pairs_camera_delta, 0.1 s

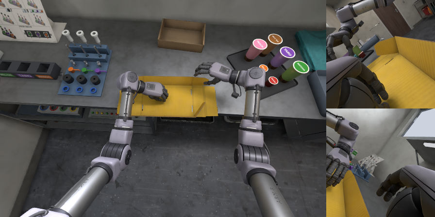R 195 -154 716, -53 6 85, -73 -55 -41, 60, tips 15 9 124, 24 84 125, 5 84 125, -14 85 122, -36 85 110. L -8 -49 777, 35 34 87, -94 9 34, 4, tips 16 -40 123, 21 -59 125, 5 -59 126, -12 -59 122, -31 -60 109. Base. Head 3 69. Camera 1564, 0 -36 -93

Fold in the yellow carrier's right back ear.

R: position x=+2 y=-44 z=+20 rotation rx=+0.2 ry=+3.1 rz=+6.8 grip=+1 thumb thumb_x=+0 thumb_y=+0 thumb_z=+0 index index_x=+0 index_y=+0 index_z=+0 middle middle_x=+0 middle_y=+0 middle_z=+0 ring ring_x=+0 ring_y=+0 ring_z=+0 little little_x=+0 little_y=+0 little_z=+0 | L: position x=-4 y=+17 z=+14 rotation rx=-1.0 ry=-0.4 rz=+0.1 grip=+37 thumb thumb_x=+1 thumb_y=+37 thumb_z=+4 index index_x=+0 index_y=+0 index_z=+0 middle middle_x=+0 middle_y=+1 middle_z=-1 ring ring_x=+0 ring_y=+0 ring_z=+0 little little_x=+0 little_y=+0 little_z=+0 | base forward=+0 left=+0 turn_left=+0.0
